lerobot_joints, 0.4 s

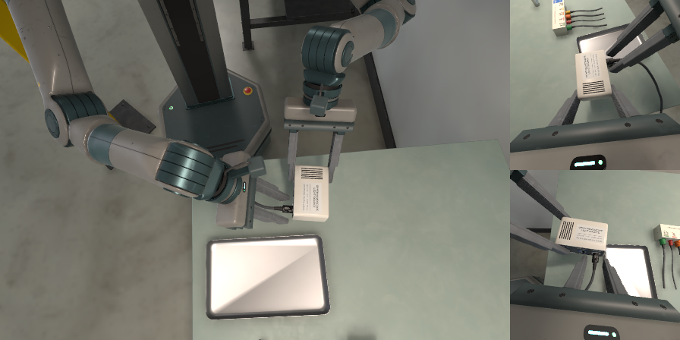R joints 58 1 -46 76 -125 83 -20, 713 148 116, 17 54 -82, 95 -30 0, 38. L joints 43 41 -39 120 -136 90 34, 655 228 116, 54 -17 -82, -30 -95 0, 70. Torso joints 760. Camera 852 91 751, -35 3 -94, 23 97 -5
{"right_j1.pos": 58.0, "right_j2.pos": 0.8, "right_j3.pos": -46.1, "right_j4.pos": 75.7, "right_j5.pos": -124.6, "right_j6.pos": 82.7, "right_j7.pos": -20.1, "right_grip.pos": 30, "left_j1.pos": 42.7, "left_j2.pos": 41.2, "left_j3.pos": -38.7, "left_j4.pos": 119.6, "left_j5.pos": -135.8, "left_j6.pos": 89.5, "left_j7.pos": 33.5, "left_grip.pos": 55, "t1.pos": 760.2}

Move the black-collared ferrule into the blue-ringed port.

{"right_j1.pos": 57.9, "right_j2.pos": 0.7, "right_j3.pos": -46.3, "right_j4.pos": 75.4, "right_j5.pos": -124.7, "right_j6.pos": 82.5, "right_j7.pos": -20.3, "right_grip.pos": 0, "left_j1.pos": 42.5, "left_j2.pos": 41.3, "left_j3.pos": -38.6, "left_j4.pos": 119.9, "left_j5.pos": -136.0, "left_j6.pos": 89.3, "left_j7.pos": 33.6, "left_grip.pos": 46, "t1.pos": 760.3}
